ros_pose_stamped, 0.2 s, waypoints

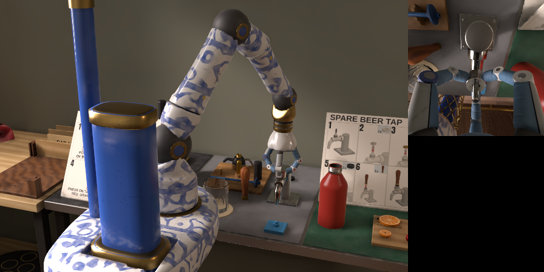R 412 -213 120, -1 1 -100, -42 -91 0, 27, tips 0 -22 131, 19 10 132, -18 11 132. Base. Camera -1066 -548 786, 87 35 -34, 37 -93 -1
pose: {position: {x: 0.4123, y: -0.2131, z: 0.1201}, orientation: {x: -0.977, y: 0.215, z: 0.003, w: 0.003}}
gripper: {position: 0.0271}
thumb: {thumb_x: 0.0000, thumb_y: -0.0218, thumb_z: 0.1315}
index: {index_x: 0.0189, index_y: 0.0103, index_z: 0.1321}
middle: {middle_x: -0.0183, middle_y: 0.0109, middle_z: 0.1321}
base: {forward: 0.0000, left: 0.0000, turn_left: 0.000}

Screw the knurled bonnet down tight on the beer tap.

pose: {position: {x: 0.4119, y: -0.2123, z: 0.1208}, orientation: {x: -0.949, y: 0.317, z: 0.003, w: 0.003}}
gripper: {position: 0.0123}
thumb: {thumb_x: 0.0000, thumb_y: -0.0126, thumb_z: 0.1261}
index: {index_x: 0.0037, index_y: 0.0023, index_z: 0.1221}
middle: {middle_x: -0.0030, middle_y: 0.0018, middle_z: 0.1217}
base: {forward: 0.0000, left: 0.0001, turn_left: 0.000}
